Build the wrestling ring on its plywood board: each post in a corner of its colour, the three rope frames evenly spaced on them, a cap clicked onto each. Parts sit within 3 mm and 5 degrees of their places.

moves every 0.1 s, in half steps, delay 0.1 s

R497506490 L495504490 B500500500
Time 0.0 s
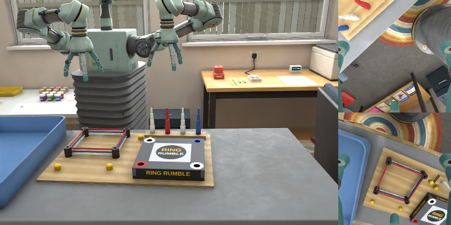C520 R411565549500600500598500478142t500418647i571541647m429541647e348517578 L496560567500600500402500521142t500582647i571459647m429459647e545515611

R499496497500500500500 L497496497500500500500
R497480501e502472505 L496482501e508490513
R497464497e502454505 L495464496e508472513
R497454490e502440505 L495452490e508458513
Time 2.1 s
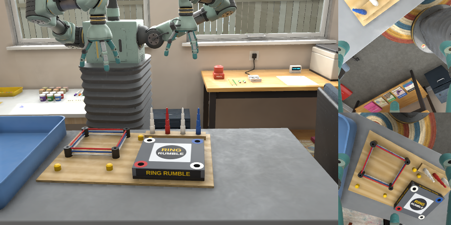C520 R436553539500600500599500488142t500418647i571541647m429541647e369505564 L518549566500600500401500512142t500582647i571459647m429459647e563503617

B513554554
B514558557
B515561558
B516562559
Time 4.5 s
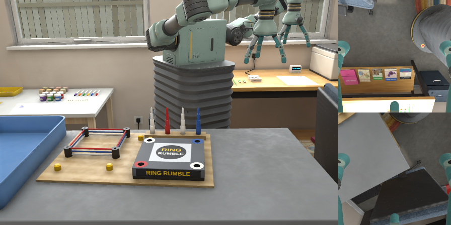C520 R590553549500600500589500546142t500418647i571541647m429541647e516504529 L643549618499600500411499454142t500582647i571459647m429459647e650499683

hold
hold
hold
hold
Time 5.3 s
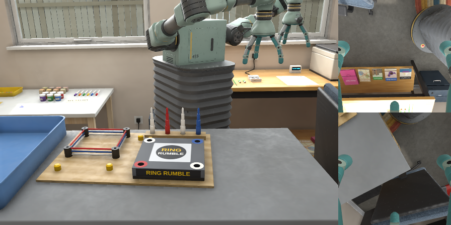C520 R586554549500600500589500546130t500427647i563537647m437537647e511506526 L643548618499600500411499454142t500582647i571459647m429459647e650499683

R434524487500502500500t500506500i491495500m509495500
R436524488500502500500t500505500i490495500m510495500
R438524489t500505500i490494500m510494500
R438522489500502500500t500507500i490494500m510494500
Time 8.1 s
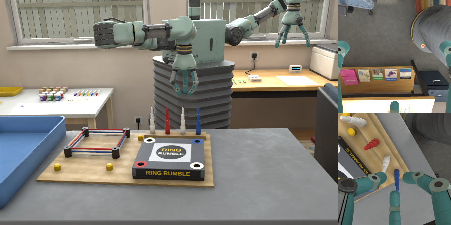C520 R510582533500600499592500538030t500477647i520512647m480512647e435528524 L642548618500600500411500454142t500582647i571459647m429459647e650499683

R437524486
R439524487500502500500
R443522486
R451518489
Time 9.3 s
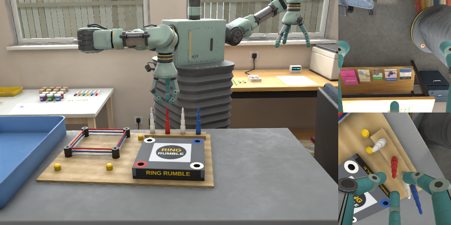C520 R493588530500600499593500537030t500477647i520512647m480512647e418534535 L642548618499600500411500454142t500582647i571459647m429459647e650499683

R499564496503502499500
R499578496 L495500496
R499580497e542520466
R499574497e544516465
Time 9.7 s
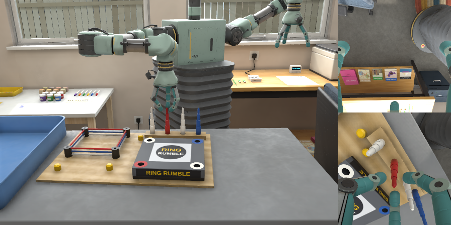C520 R494597529500600500593500536030t500477647i520512647m480512647e418538534 L642548618500600500411500454142t500582647i571459647m429459647e650499683

R498558499
R498544499
R496526499
hold
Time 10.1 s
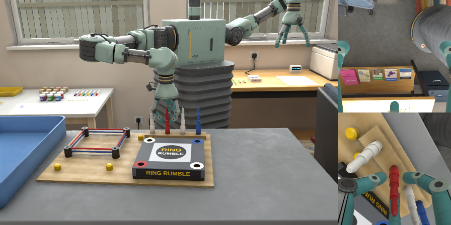C520 R494608529500600500593500536030t500477647i520512647m480512647e419541533 L642548618500600500411500454142t500582647i571459647m429459647e650499683

R496504499
Rt500504500i496498500m504498500
Rt500505500i495497500m505497500
Rt500505500
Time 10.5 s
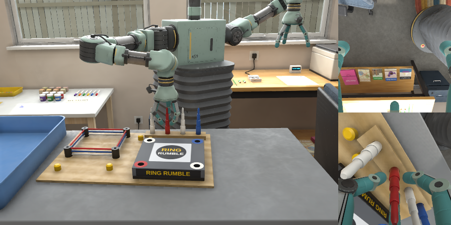C520 R494610529500600500593500536027t500478647i519511647m481511647e419542533 L642548618500600500411500454142t500582647i571459647m429459647e650499683

Rt500505500i495497500m505497500
Rt500505500i495497500m505497500
Rt500505500i495497500m505497500
Rt500505500i495497500m505497500
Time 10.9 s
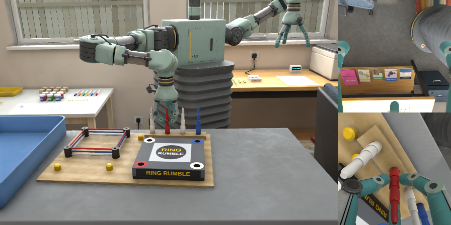C520 R494610529500600500593500536016t500484647i514508647m486508647e419542533 L642548618500600500411500454142t500582647i571459647m429459647e650499683

Rt500502499i496498498m504498498
Rt500507496i490494494m510494494
Rt500511493i485491489m516491489
Rt500513493i484490489m517490489
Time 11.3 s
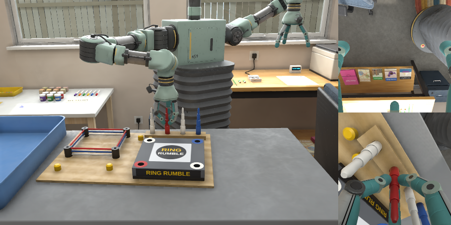C520 R494610529500600500593500536012t500485647i512507647m488507647e419542533 L642548618500600500411500454142t500582647i571459647m429459647e650499683

Ri484491490m516491490
hold
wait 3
R497504497
hold
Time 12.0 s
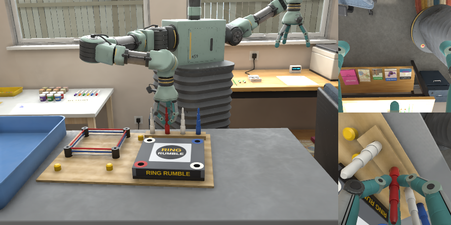C520 R494610529500600500593500536010t500486646i511506646m489506646e419542533 L642548618500600500411500454142t500582647i571459647m429459647e650499683

hold
R496504499
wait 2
R496480499
R497456497
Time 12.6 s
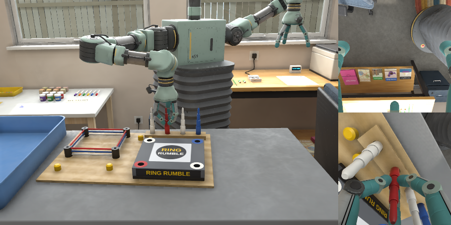C520 R493610529500600500593500536010t500486646i511506646m489506646e419542533 L642548618500600500411500454142t500582647i571459647m429459647e650499683

R493426483
R487416464
R478430431
R469458402
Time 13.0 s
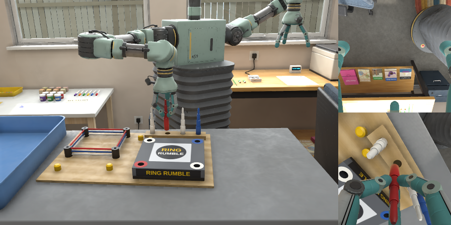C520 R493599526500600500593500536010t500486646i511506646m489506646e418538534 L642548618500600500411500454142t500582647i571459647m429459647e650499683

R463484383
R461496376
R464500375
R464502375e546478465
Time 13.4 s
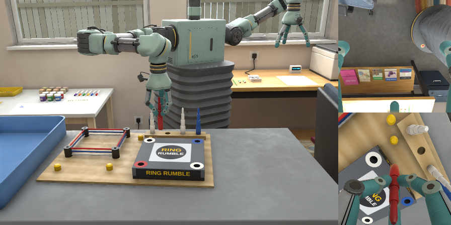C520 R487593507500600501593499536010t500486646i511506646m489506646e418535535 L642548618500600500411500454142t500582647i571459647m429459647e650499683

R463502377
R463502377
R463500377
R463502377
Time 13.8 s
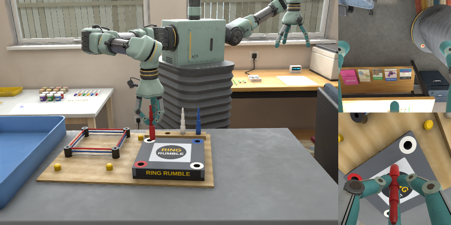C520 R480593485501600501593499536010t500486646i511506646m489506646e424534530 L642548618500600500411500454142t500582647i571459647m429459647e650499683

R463504381
R468508391i485491491m515490491
R477518422
R485528452
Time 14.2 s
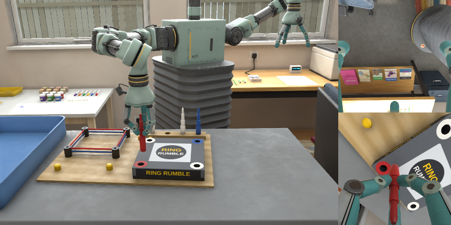C520 R474593463501600501593499536010t500486646i511506646m489506646e436533523 L642548618500600500411500454142t500582647i571459647m429459647e650499683

R491526478
hold
hold
hold
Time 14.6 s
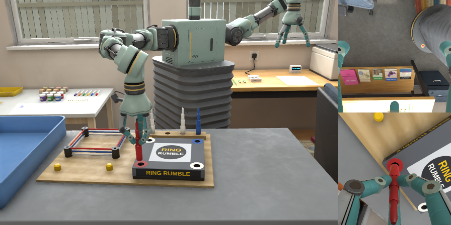C520 R472596458500600501593500536011t500486646i511506646m489506646e441535520 L642548618500600500411500454142t500582647i571459647m429459647e650499683

hold
R501518496
R504532495
R504546495
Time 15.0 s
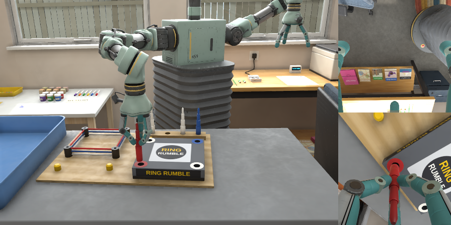C520 R473599457500600500593500536011t500486646i511506646m489506646e441537520 L642548618500600500411500454142t500582647i571459647m429459647e650499683

R501548496
R497546497
R497536497
R497524497
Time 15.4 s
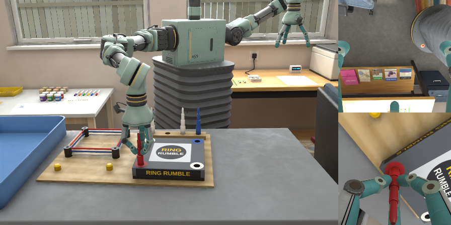C520 R473606457500600500593500536011t500486646i511506646m489506646e442540520 L642548618500600500411500454142t500582647i571459647m429459647e650499683

hold
hold
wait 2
Rt500506497i492495496m508495496
Rt500499500i499500500m501500500
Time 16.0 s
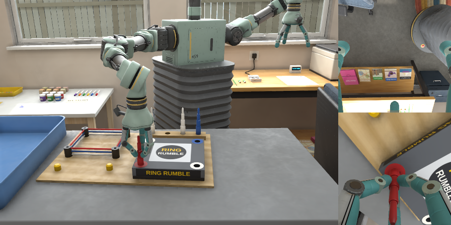C520 R473607457500600500593500536012t500485646i512507646m489506647e442541520 L642548618500600500411500454142t500582647i571459647m429459647e650499683

Rt500498500i501501500m499501500
Rt500497500i502501500m498501500
Rt500497500i503502500m497502500
Rt500497500
Rt500499500i502501500m498501500
Ri502501500m497501500
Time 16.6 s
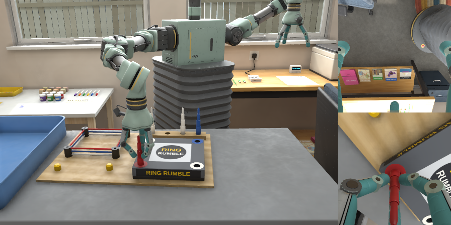C520 R473607457500600500593500536019t500481646i515509647m486508647e442541520 L642548618500600500411500454142t500582647i571459647m429459647e650499683

R499490497t500496500i505503500m495503500
R499468497
R499436497
R497408497
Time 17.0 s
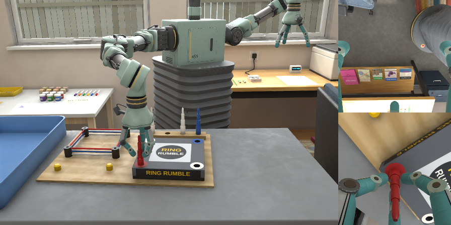C520 R473605457500600500593500536026t500479646i518510647m482510647e442540520 L642548618500600500411500454142t500582647i571459647m429459647e650499683

R501394504500498500500
R507392517501496498500
R518418538500486500500
R530456559500474500500
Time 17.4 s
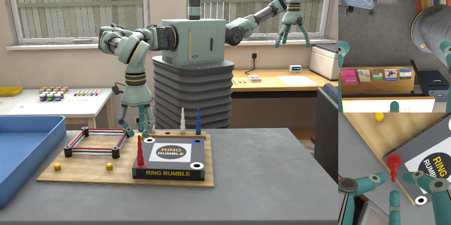C520 R474585459501600500593499537030t500477646i520511647m480511647e439529522 L642548618500600500411500454142t500582647i571459647m429459647e650499683

R538494579502462501500
R546512593503456499500
R549516600503454499500
R553516603501454498500
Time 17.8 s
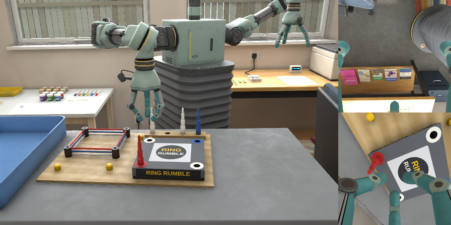C520 R480582472500600500584500555030t500477646i520511647m480511647e432528525 L642548618500600500411500454142t500582647i571459647m429459647e650499683

R553516603501454498500
R553518603501454498500e510490495
R550518605502456501500e521488488
R550518605502456501500e529486483
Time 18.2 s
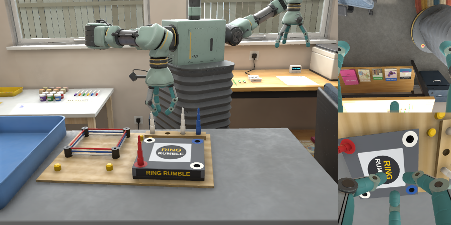C520 R490585490500600500564500576030t500477646i520511647m480511647e427529528 L642548618500600500411500454142t500582647i571459647m429459647e650499683

R550518605503456499500e540484478
R551518603501454498500e548486472
R548516600501456498500
R545514594501458498500
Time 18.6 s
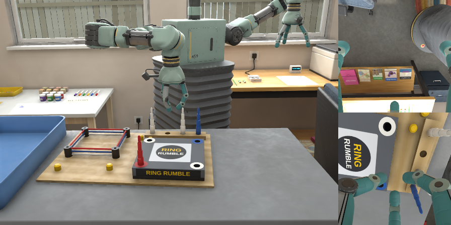C520 R500588510500600500541500591030t500477646i520511647m480511647e427529528 L642549618500600500411500454142t500582647i571459647m429459647e650499683

R539514582503464499500
R529512561502474501500
R518508538500484500500
R507504517501492498500
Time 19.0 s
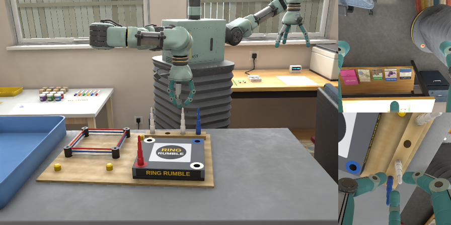C520 R508590525500600500518500598030t500477646i520511647m480511647e432529525 L642548618500600500411500454142t500582647i571459647m429459647e650499683

hold
hold
hold
hold
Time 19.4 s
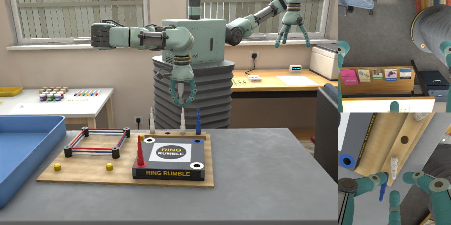C520 R509590528500600500515500599030t500477646i520511647m480511647e433529525 L642548618500600500411500454142t500582647i571459647m429459647e650499683

R499520497
R499538497
R497560497
R497570497
